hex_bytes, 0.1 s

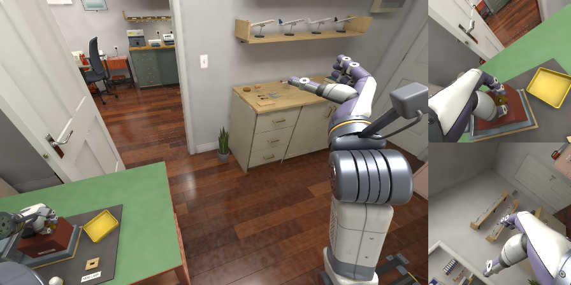R 210 114 363, -42 -17 89, 90 -20 38, 96, tips 15 -12 123, 21 106 124, 4 106 125, -13 107 122, -28 104 102. L -579 623 293, 1 100 0, 43 0 -90, 19, tips 15 -27 124, 24 -58 125, 8 -64 126, -10 -40 57, -22 -41 52. Base. Camera 778, 0 63 77, 100 0 0

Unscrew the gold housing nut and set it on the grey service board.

8008008008008008000008008008008008008008008008008008008008008008008008008008057F87AAF61800800800800800800800800800800800800800800800800800800
